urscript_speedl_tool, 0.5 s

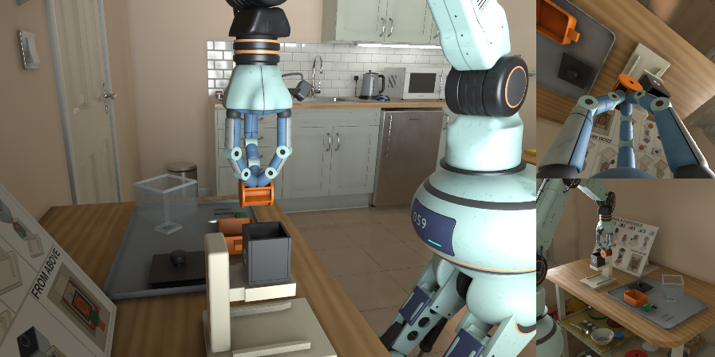R -15 145 507, 0 100 -1, 22 -1 -97, 0, tips 0 -9 146, 5 5 146, -6 5 146. Base. Camera 361, 0 28 96, 100 -1 0

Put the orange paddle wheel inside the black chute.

speedl(in_tool([0.001, 0.133, -0.002, 0.00, 0.00, 0.00]), a=5)
rq_move(255)
set_thumb([0.000, 0.003, 0.000])
set_index([0.001, -0.001, 0.002])
set_middle([0.000, 0.000, 0.000])
set_base([0.000, 0.000, 0.000])
